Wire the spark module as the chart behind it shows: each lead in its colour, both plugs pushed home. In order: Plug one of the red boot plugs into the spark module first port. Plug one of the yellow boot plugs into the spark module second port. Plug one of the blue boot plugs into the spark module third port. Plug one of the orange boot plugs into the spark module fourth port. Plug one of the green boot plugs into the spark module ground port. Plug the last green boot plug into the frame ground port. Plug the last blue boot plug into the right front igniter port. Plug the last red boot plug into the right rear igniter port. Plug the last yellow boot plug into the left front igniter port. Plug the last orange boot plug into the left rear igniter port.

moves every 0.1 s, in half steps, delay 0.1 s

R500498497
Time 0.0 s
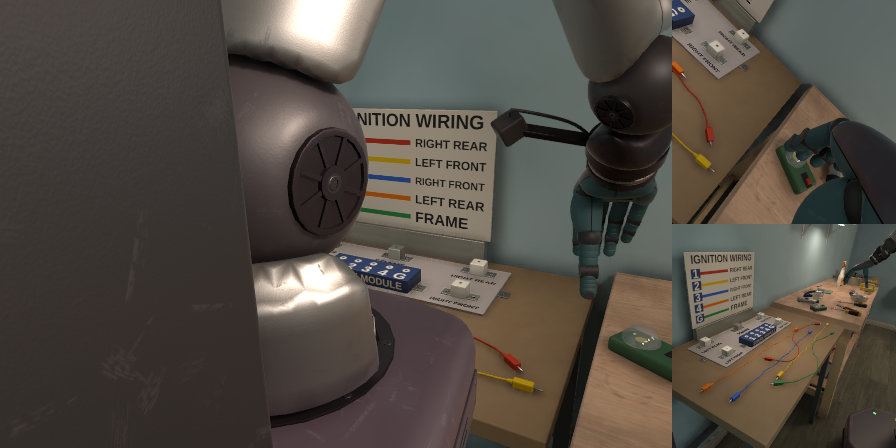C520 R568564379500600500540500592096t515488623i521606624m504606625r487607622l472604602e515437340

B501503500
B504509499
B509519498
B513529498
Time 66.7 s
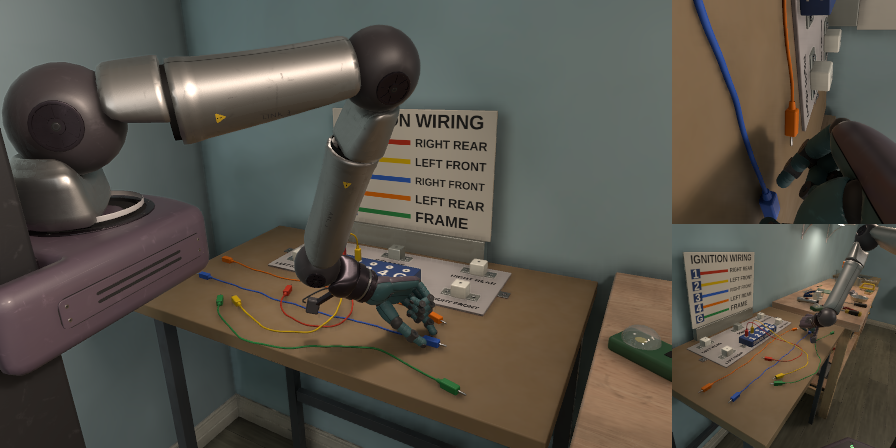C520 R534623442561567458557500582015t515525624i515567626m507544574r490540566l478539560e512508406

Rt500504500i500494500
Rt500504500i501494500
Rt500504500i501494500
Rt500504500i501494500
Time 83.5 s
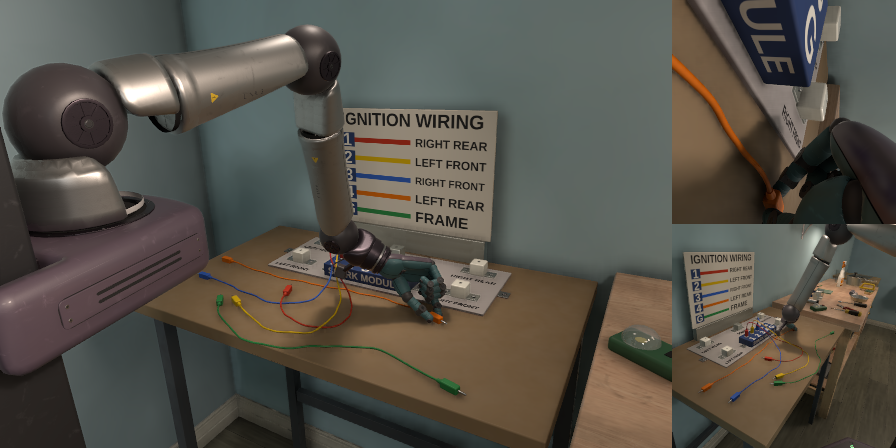C520 R541624462542567439583500556003t515533624i516557625m506544574r490540565l478539559e490505444

R500474500505498504500t502520493i504480492m500500497r500500497l501500497
R500460500511496508500m500500497r500500497
R499448502521492515500m500500497r500500497l500500498
R498442506529490521500m500500497r500500497l500500498
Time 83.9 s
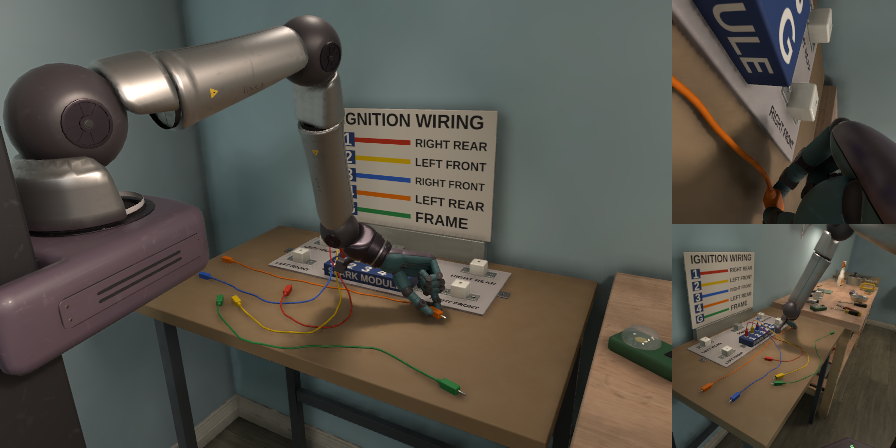C520 R541621463541569441582500557002t515533624i516556625m506544570r490540561l479539556e490501443

R494442515533488526500
R492448524535488527500m500500497r500501497l500501498
R490460535535486527500
R488470541533486529500m500500497l500501498
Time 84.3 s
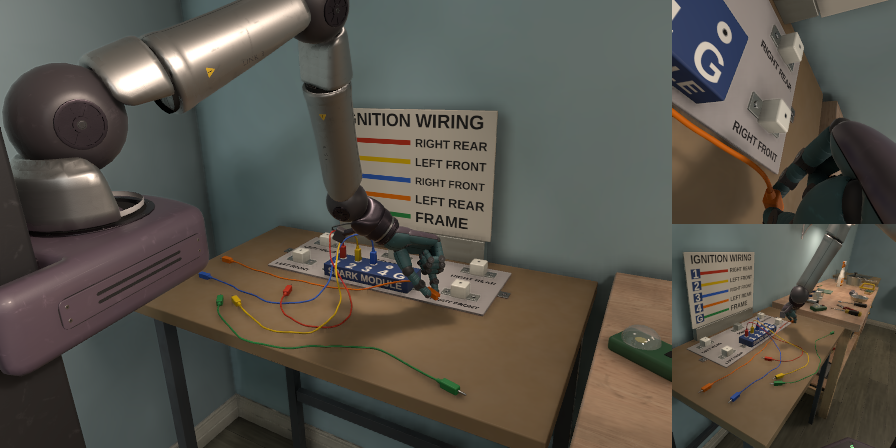C520 R540610467532586460577500563002t515533624i516556626m506544566r490540558l479540553e494483430

R486474547533486529500
R488476548532488531500m500501498r499501499l500501499e527484443
R488476548532488531500
R489478549532488531500
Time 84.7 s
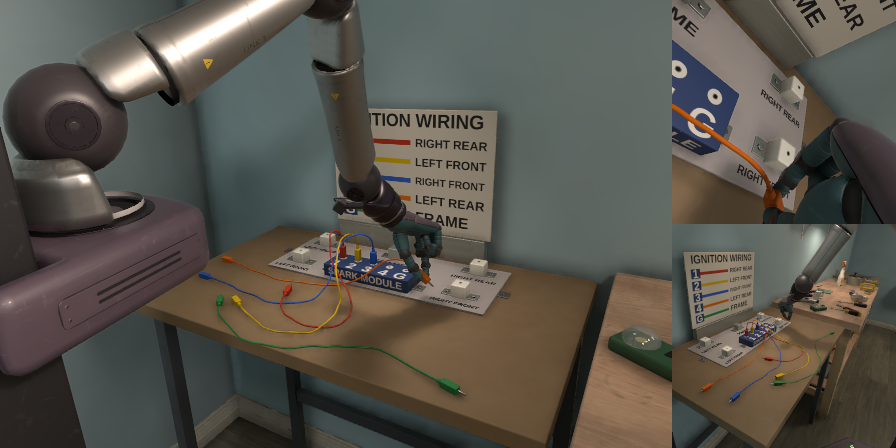C520 R537607476518596481572501570002t515533624i516556626m506545564r490541557l478541552e498479420

R488478548531486532500m500500499r500502499
R489478549531486532500
R489478549530486534500
R489478549530486534500
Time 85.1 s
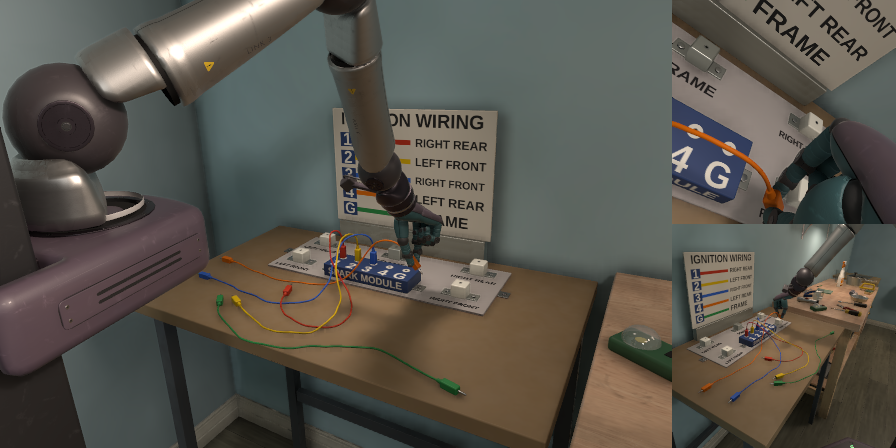C520 R535604485502600497566501575002t515533624i516556626m506545563r490543556l478542551e501480415

R489480549527486534500
R488482548527488534500
R487486549527488534500
R485496548526488536500
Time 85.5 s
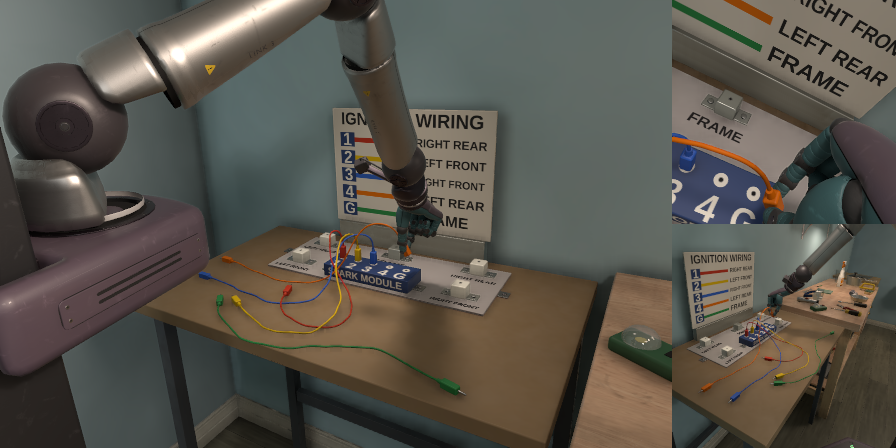C520 R532600496478596515559501581002t515533624i516556626m506545563r490543556l478542551e503483414

R485514541526486536500
R482530532525486538500
R486538519523488536500
R489536512520490534500
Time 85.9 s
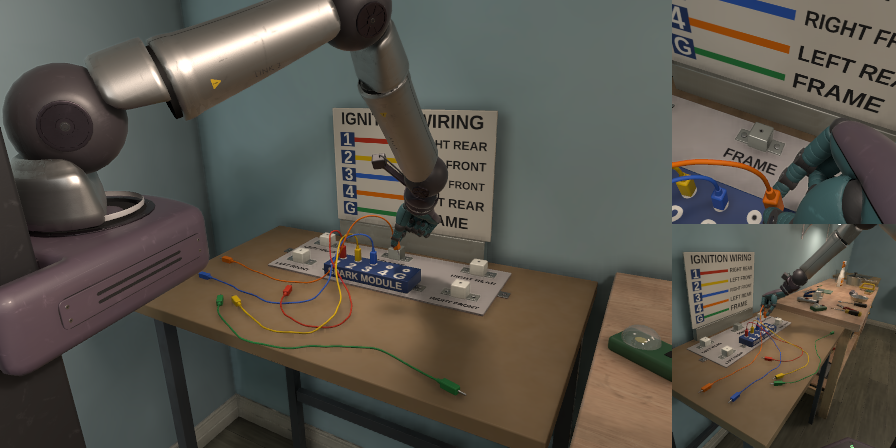C520 R529602503455585526552501586002t515533624i516556626m506545563r490543556l478542551e507496416

R492526504516492526500
R493518500512494518500
R496508499
hold
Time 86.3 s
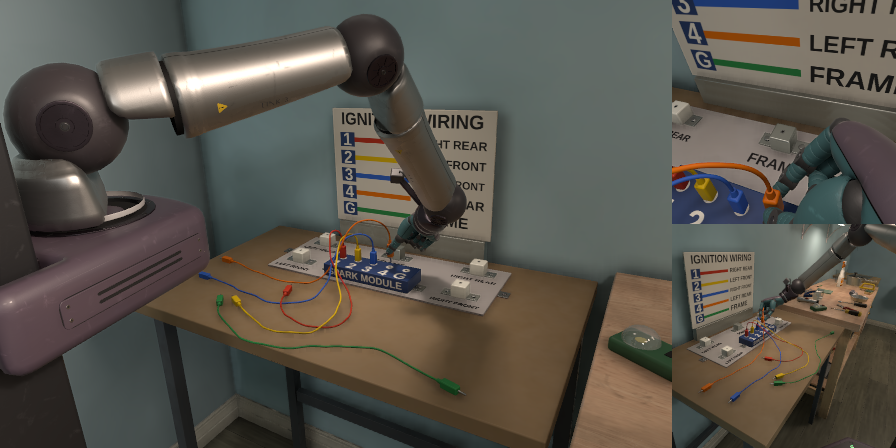C520 R527607504441575531547501588002t515533624i516556626m506545563r490543556l478542551e509506415

hold
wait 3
R497498500
hold
Rt503520493i503481492
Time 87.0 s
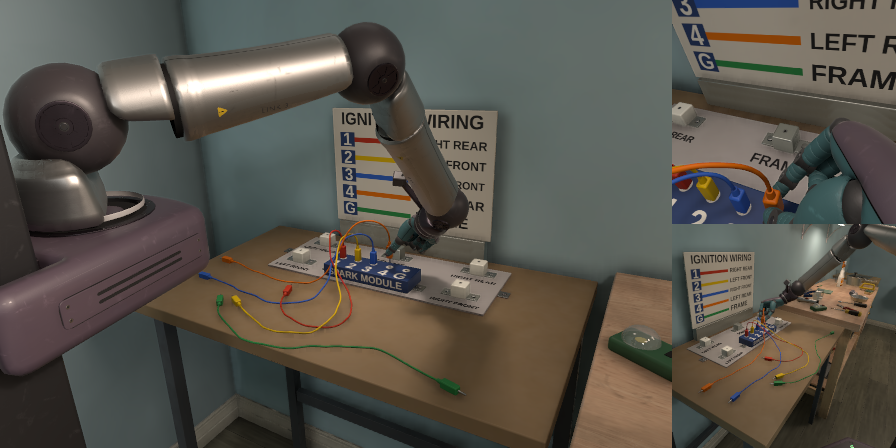C520 R527607505441574531547501588002t515533624i516556626m506545563r490543556l478542551e509507415

hold
hold
hold
R498502499
R498504499499500502500
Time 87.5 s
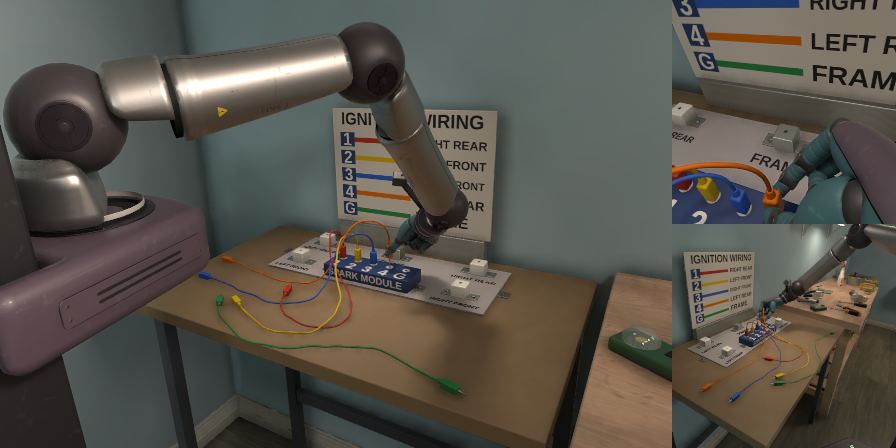C520 R527607505441574531547501588002t515533624i516556626m506545563r490543556l478542551e509507415

R496506499
R497504500
R498506499
R498506499
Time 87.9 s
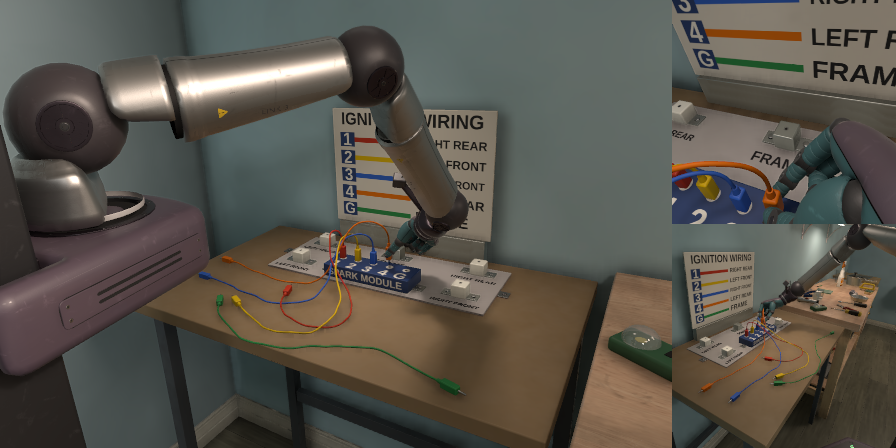C520 R527608505440574531547502588002t515533624i516556626m506545563r490543556l478542551e509508416

R497508498
R498508499
R498510499
hold
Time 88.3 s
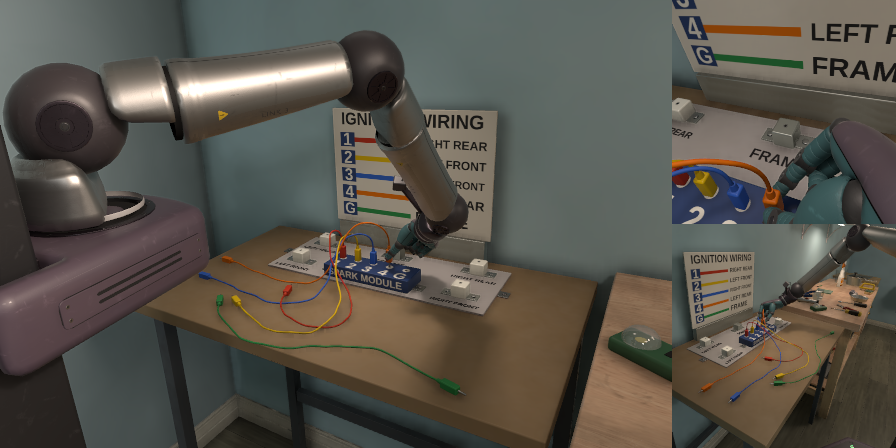C520 R527610505440574531547502588002t515533624i516556626m506545563r490543556l478542551e509509416

hold
R498498499
hold
hold
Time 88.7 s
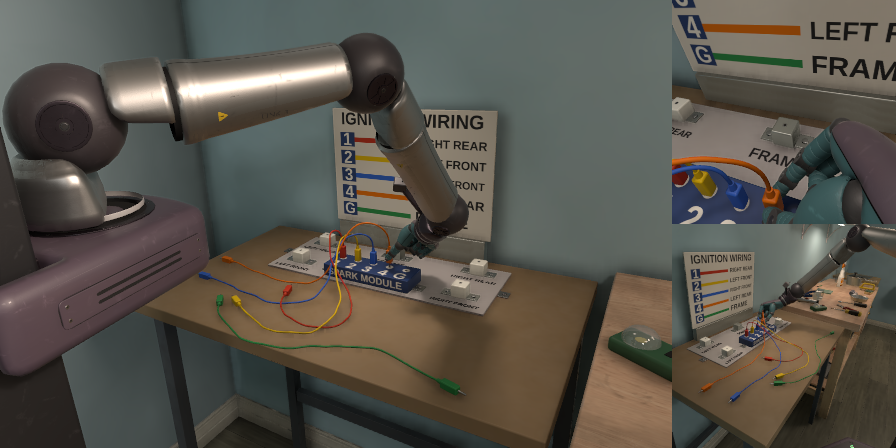C520 R527610505440574531547502588002t516533624i516556626m506545563r490543556l478542551e509510416

hold
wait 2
R497502498501500498500
R498504496504500498500t504530487i505472486m500500501
R496508495t505537482i507466480
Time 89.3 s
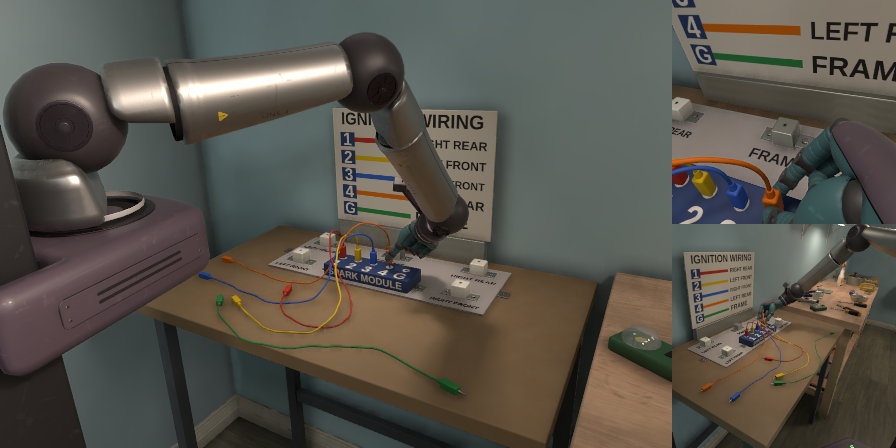C520 R527610505440574531547501588002t516533624i516556626m506545563r490543556l478542551e509510416

R496512495t505537481i507465479
R495516496501498498500t505537481i507464478m500500499
R495520496
R494522495
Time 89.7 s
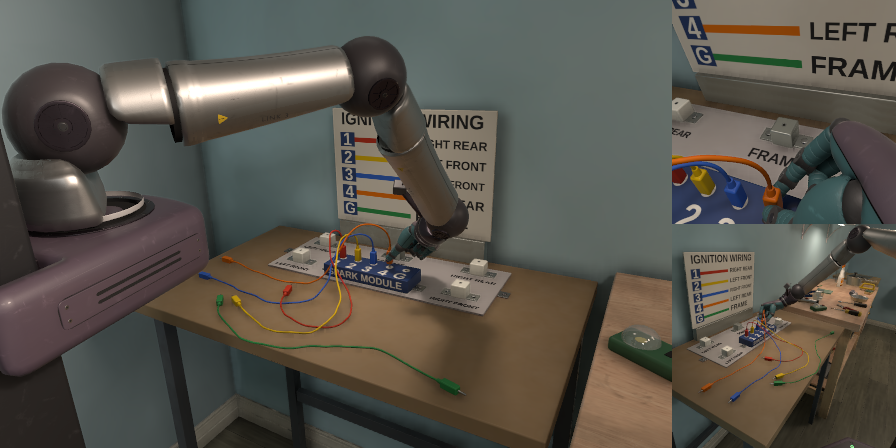C520 R527611505441574532547499588001t516535624i517556626m506545563r490543556l478542551e509511415

R494522495
R491524496
R491528496
hold
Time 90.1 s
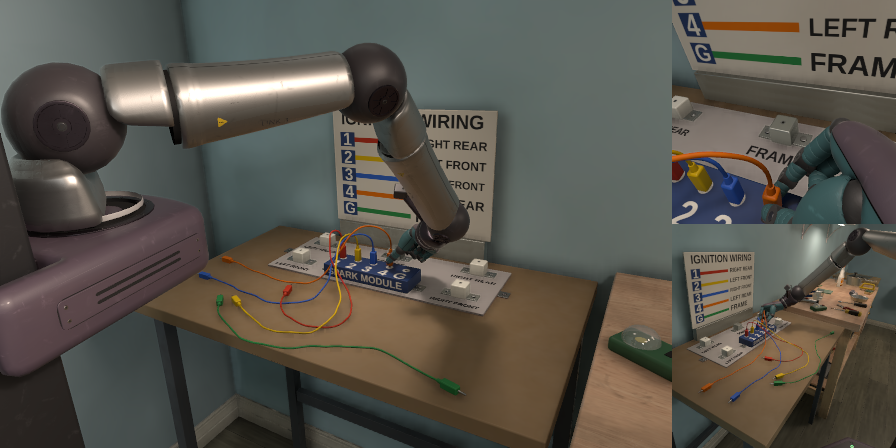C520 R527612504441574533547498588001t518535624i517556626m506545563r490543556l478542551e510513415

hold
hold
R489510495498500499500
R488498496500500497500
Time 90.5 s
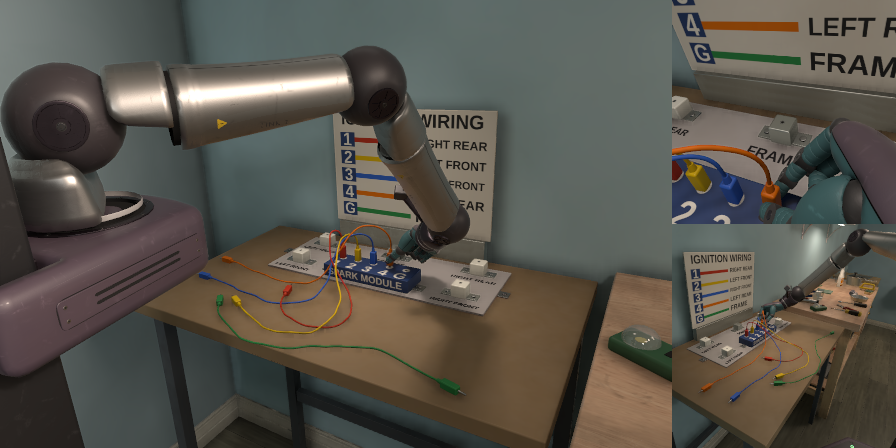C520 R528613505441573533547498588000t520535624i517556626m506545562r490543556l478542551e510514415

R490496497
R491498496501498498500
R494504495
R494508495503500500500
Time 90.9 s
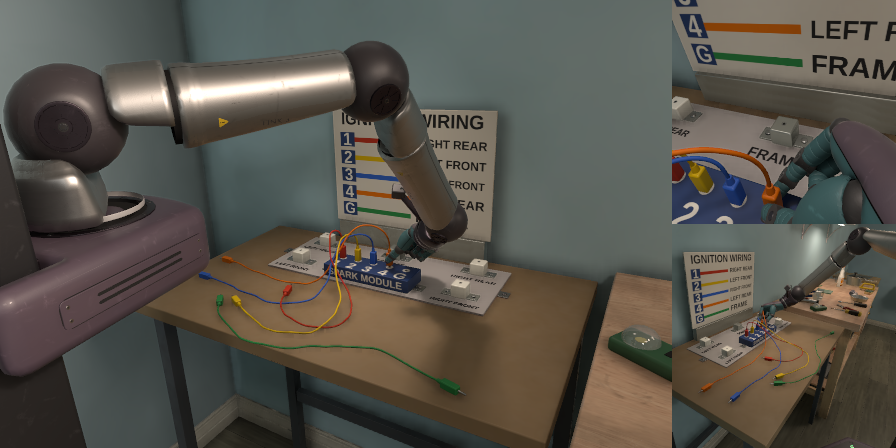C520 R527612505442574534547497588001t518535624i516556626m506545562r490543556l478542551e510512414

R494514495
R492518494500500500500
R492522494
R491526496
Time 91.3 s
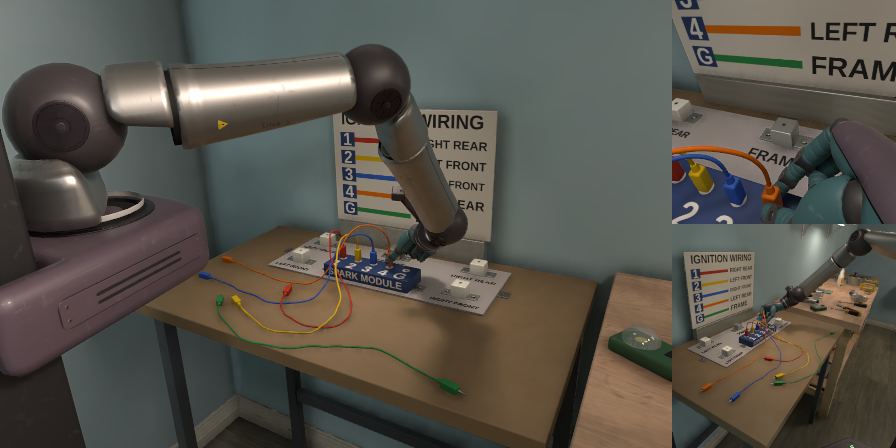C520 R527612504442574535547495588001t518535624i517556626m506545562r490543556l478542551e510513413

R489530495
R487534493
hold
hold
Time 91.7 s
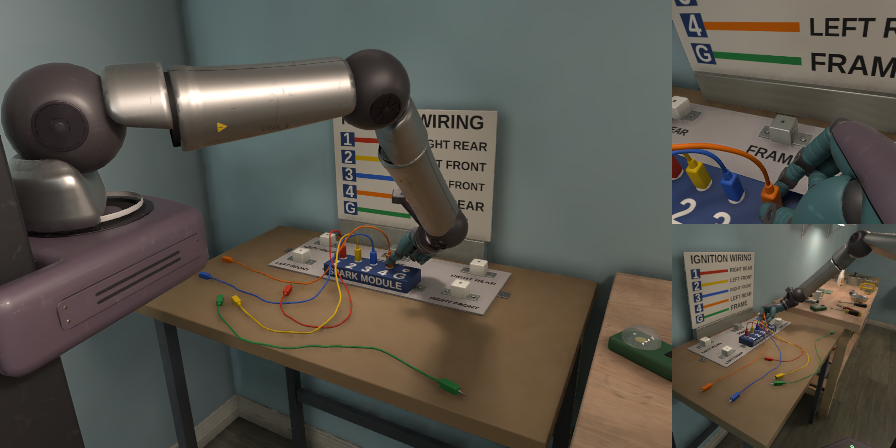C520 R527614504442573535547495588001t520535624i517556626m506545562r490543556l478542551e510515413

hold
R489518495
R490508497
R491500499
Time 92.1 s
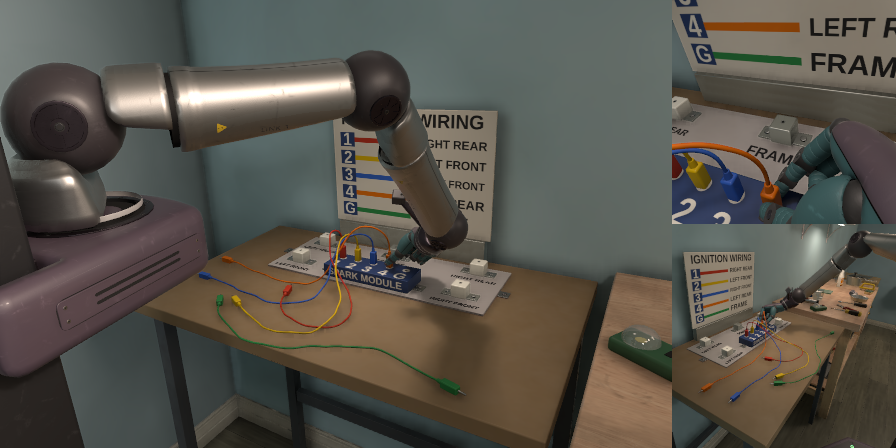C520 R527614504442573536547495588000t520535624i517556626m506545562r490543556l478542551e510515413

R493494500
R494494498
hold
hold
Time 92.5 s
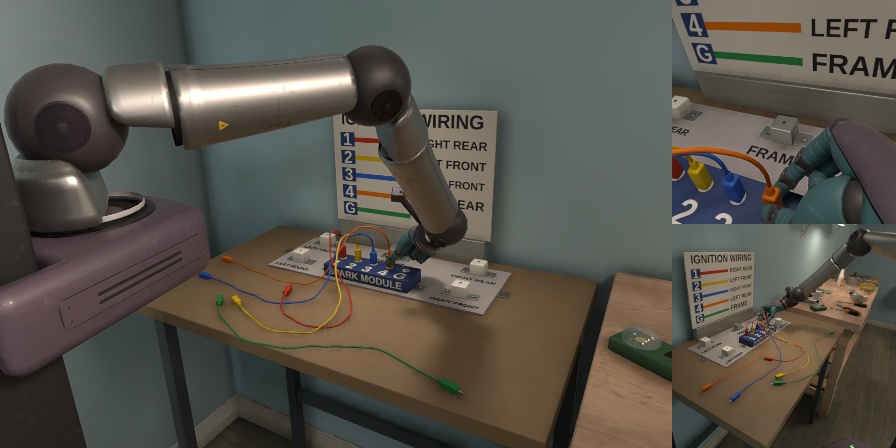C520 R527613504442574534547496588001t517535624i516556626m506545562r490543556l478542551e510514413

Rt502528488i505471485
Rt501510497i502489496
Rt500499500i500501500
Rt500497500i499503500
Rt500495500i499504500
Rt499483500i499516499m500499505r500498504l500499502
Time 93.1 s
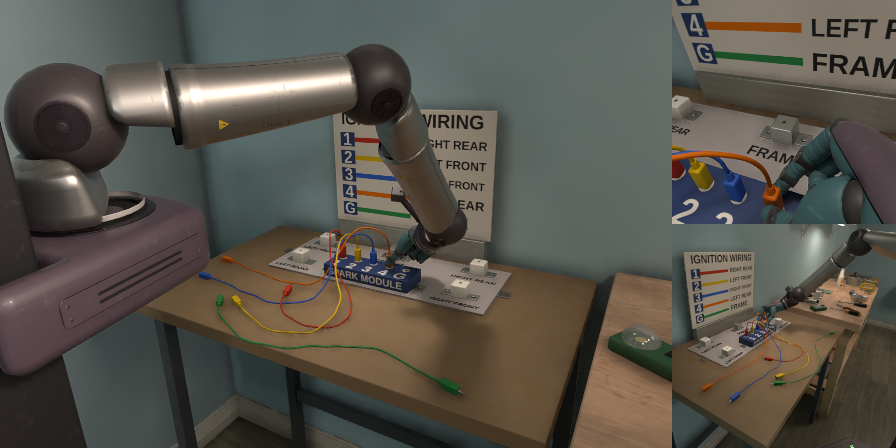C520 R527613504442574534547496588004t517533624i516559626m506545562r490543556l478542551e510513413

Rt499486500i500520498m500499504l501498505
Rt499490500i500514499m500499508r500498507l500499504
Rt499497500i500504500m500500506r500500504
Rm500500506r500500502l500500502
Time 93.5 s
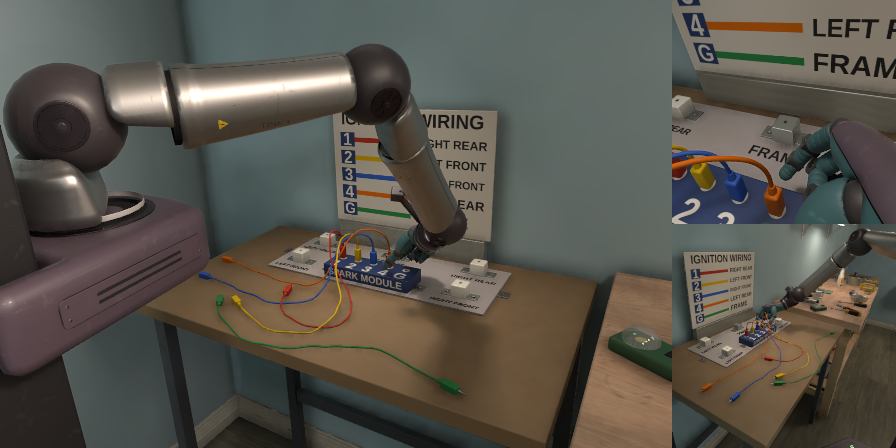C520 R526613504442574534547496588027t516519624i516577625m506544567r490541560l478540555e510513413

Rm500500504r500500502
Ri500499500r500500502
Rr500500502l500500502
R502492497r500500502
R509484491
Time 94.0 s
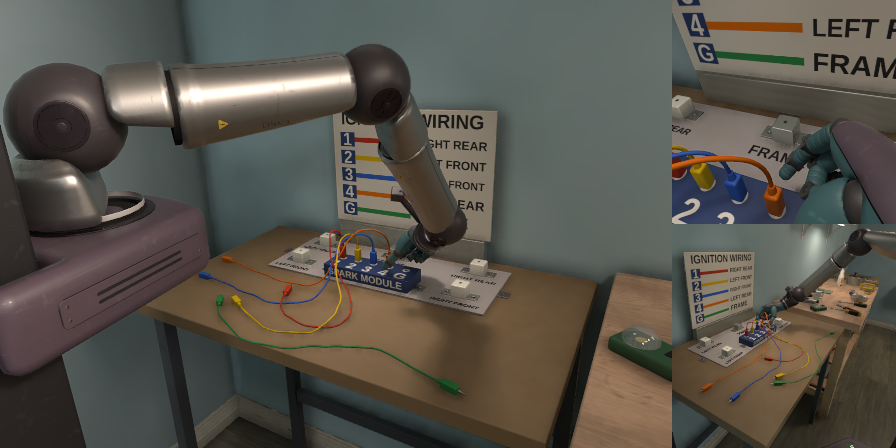C520 R527613504442574534547496588027t515518624i515576625m506544574r490541564l478540558e510513413

R518472478498500499500r500499501l501500501
R525464466496500495500
R524464446489502487500
R520468428484506478500l500499501
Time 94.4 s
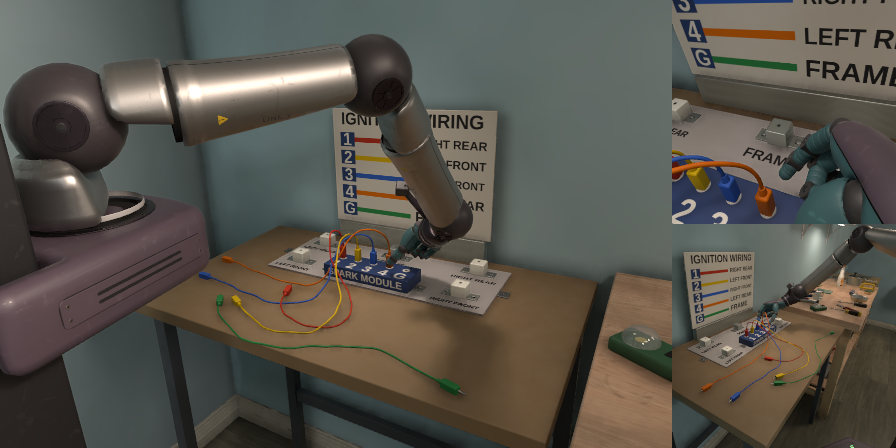C520 R529609501443575533547497588027t515518624i515576625m506544574r490540566l479540559e511509411

R506480416477508471500
R496490410473508468500
R488496410470508466500
R487496409469508465500
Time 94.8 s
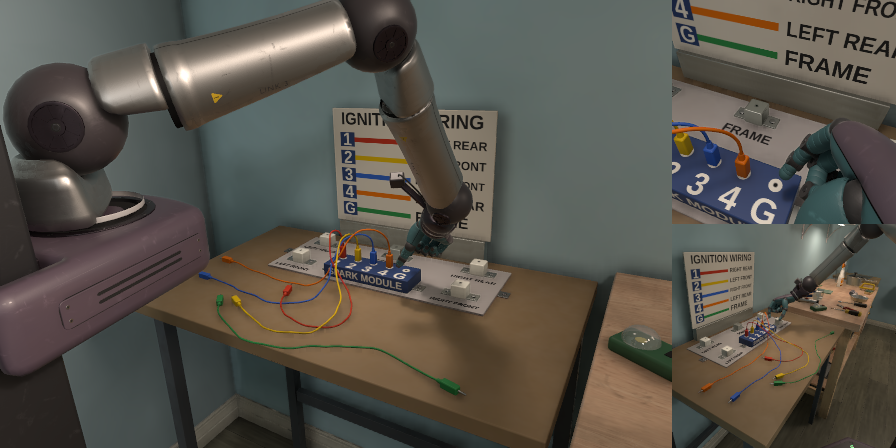C520 R532606488457586526550500586027t515518624i515576625m506544574r490540566l478539560e511495403

R488494407467506467500
R488494407467506467500
R488494410467506467500
R487494412469508465500e494474439
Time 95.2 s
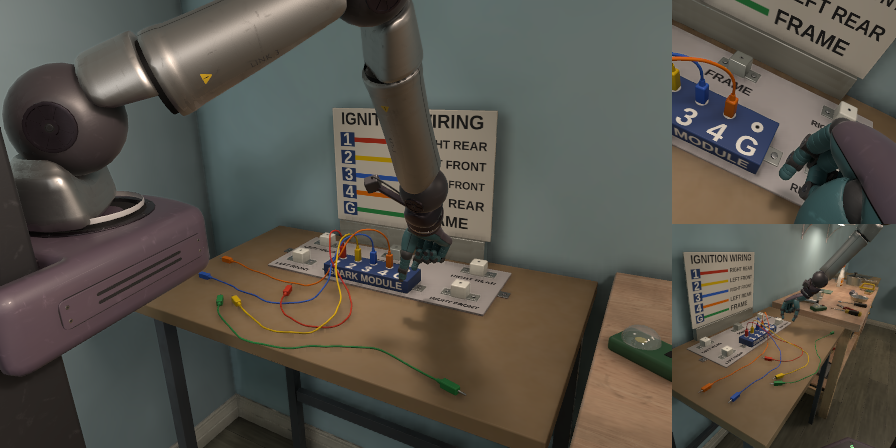C520 R532605471477597510555505583027t515518624i515576625m506544574r490540566l478539560e508483395

R488494410469508465500e498484434
R487496409470508463500e501494441
R487498409471508465500e500498456
R488502410473506463500e499502470
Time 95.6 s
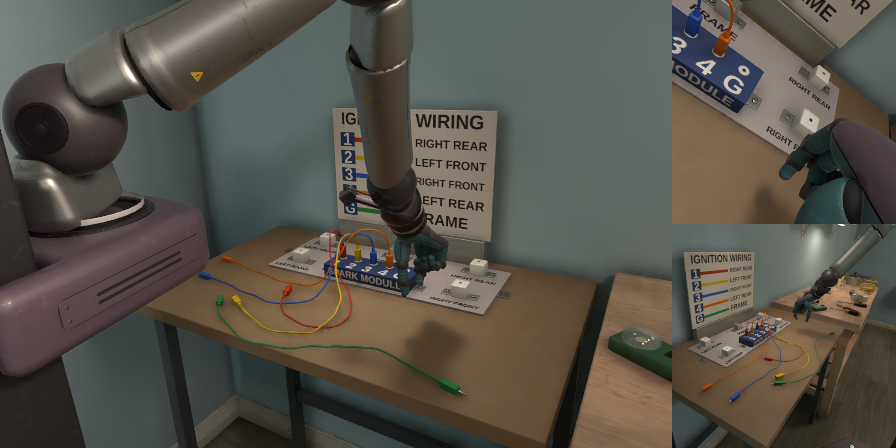C520 R530605452501599489561508579027t515518624i515576625m506544574r490540566l478539560e508480381

R488508410473508463500e503508482
R488514410473508463500e506518495
R489522413473508463500e514532505
R491530417471508462500e520546517
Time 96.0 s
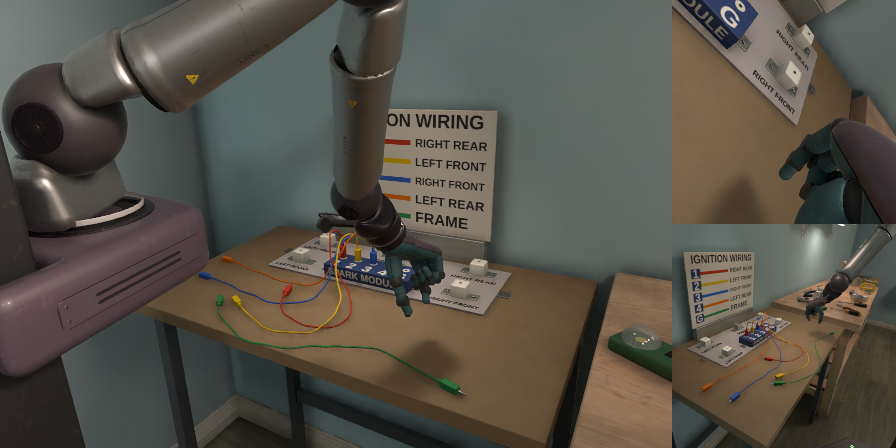C520 R530606437520595475566506575027t515518624i515576625m506544574r490540566l478539560e508481379

R495538422471508462500
R500546428471508462500
R508546441473508463500
R511542454475508467500
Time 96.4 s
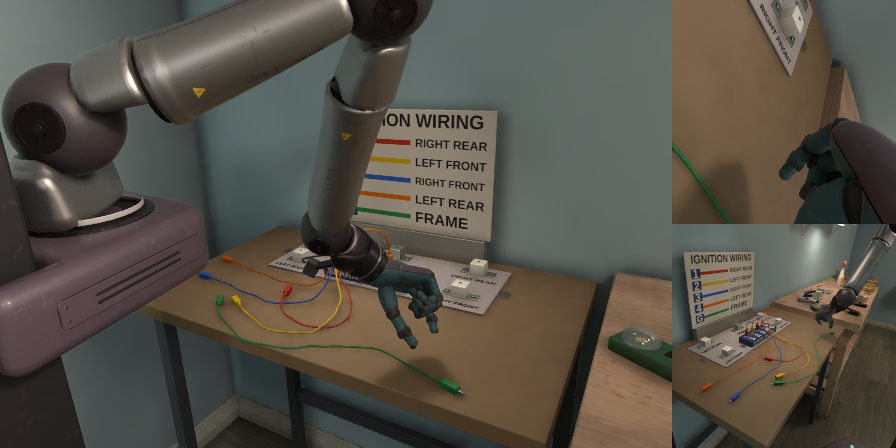C520 R530612423538582458570503571027t515518624i515576625m506544574r490540566l478539560e512491383

R509530470479506475500e511564540
R507518480486504482500e506546526
R503508490
hold
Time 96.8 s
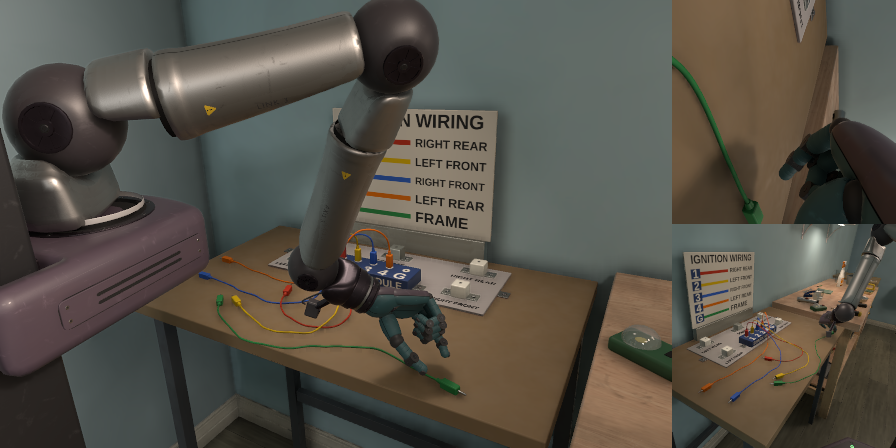C520 R532618416549569446573500568027t515518624i515576625m506544574r490540566l478539560e514502390

R498500499498500499500
hold
hold
R506508492t500505500i500496500
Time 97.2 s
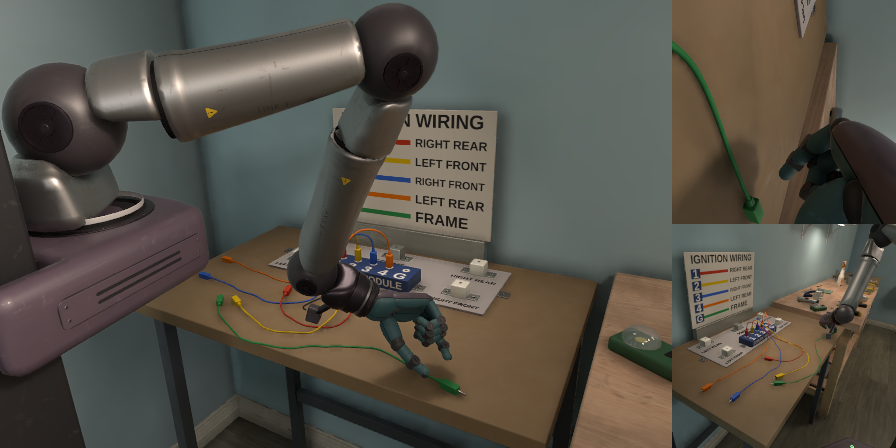C520 R532618415550567445574500568027t515518624i515576625m506544574r490540566l478539560e514504391

R512516484
R518524476i500496500
R518526476t500504500i500496500
R514524481t500504500i500496500
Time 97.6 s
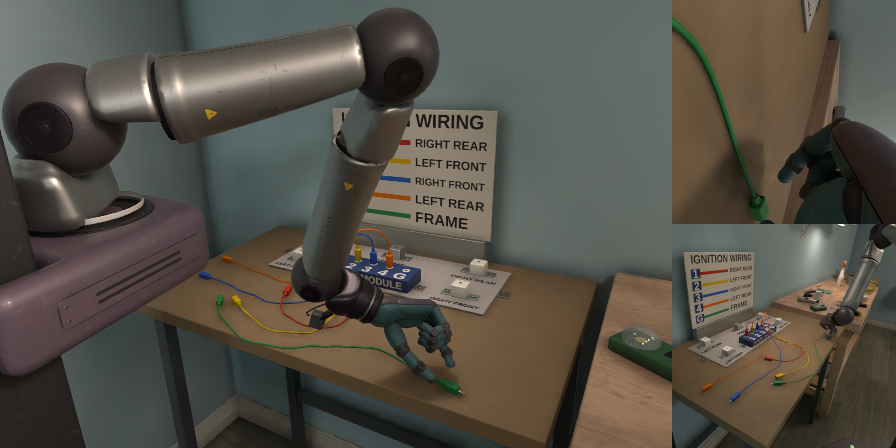C520 R534621413550567445574500568021t515522624i516572625m506544574r490540566l478539560e515505391

R509518487i500496500
Rt500504500i500496500
Rt499504500i499496500
Rt500504500i500496500
